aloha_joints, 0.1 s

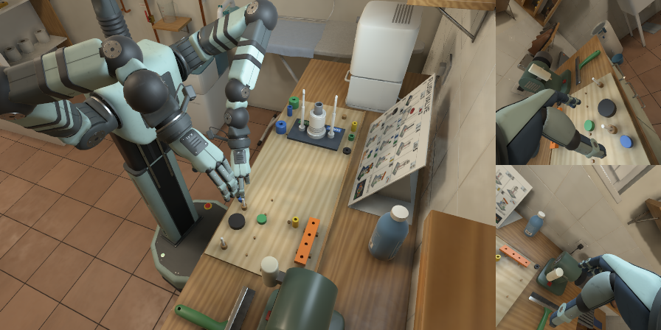R joints 153 28 54 89 67 -23 -31, 538 -189 418, 0 0 -100, 100 0 0, 81, tips 13 -10 103, 18 89 104, 3 90 105, -11 90 102. L joints 122 19 54 120 29 12 -43, 429 -18 141, -2 -2 -100, -65 76 0, 78, tips 13 7 104, 19 -82 106, 5 -86 105, -8 -34 55. Torso joints 828. Base. Camera 852 -433 883, -45 49 -75, 80 59 -9
[2.127, 0.332, 0.948, 2.097, 0.501, 0.211, -0.744, 0.97, 0.013, 0.007, 0.104, 0.019, -0.082, 0.106, 0.005, -0.086, 0.105, -0.008, -0.034, 0.055, 2.664, 0.486, 0.943, 1.555, 1.169, -0.397, -0.546, 1.00, 0.013, -0.010, 0.103, 0.018, 0.089, 0.104, 0.003, 0.090, 0.105, -0.011, 0.090, 0.102, 0.828, 0.000, 0.000, 0.000]

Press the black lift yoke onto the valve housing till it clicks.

[2.017, 0.196, 0.969, 1.966, 0.489, 0.245, -0.776, 0.97, 0.013, 0.007, 0.104, 0.020, -0.086, 0.105, 0.005, -0.086, 0.105, -0.008, -0.033, 0.054, 2.664, 0.484, 0.944, 1.553, 1.170, -0.399, -0.546, 1.00, 0.013, -0.010, 0.103, 0.018, 0.089, 0.104, 0.003, 0.090, 0.105, -0.011, 0.090, 0.102, 0.828, 0.000, 0.000, 0.000]
